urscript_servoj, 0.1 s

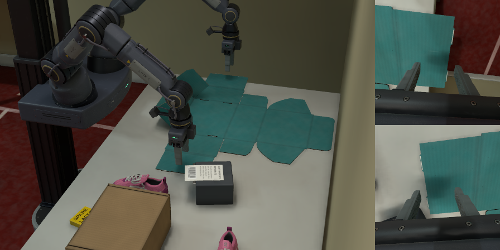R joints 17 43 0 82 -20 52 -4, 529 -343 59, 0 6 -100, 0 100 6, 60. L joints 11 43 -6 82 -15 51 -7, 533 331 60, 0 -6 -100, 1 100 -6, 60. Torso joints 492. Base. Camera 961 -1693 1046, -25 81 -53, 96 28 -2
servoj([0.2887, 0.7460, 0.0007, 1.4267, -0.3563, 0.9116, -0.0754]) # right
rq_move(116) # right
servoj([0.1962, 0.7531, -0.1099, 1.4306, -0.2585, 0.8910, -0.1237]) # left
rq_move(117) # left
set_torso([0.492])
set_base([0.000, 0.000, 0.0000])

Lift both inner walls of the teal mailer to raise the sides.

servoj([0.2962, 0.7679, -0.0041, 1.4356, -0.3604, 0.8792, -0.0744]) # right
servoj([0.2007, 0.7752, -0.1126, 1.4426, -0.2609, 0.8568, -0.1198]) # left
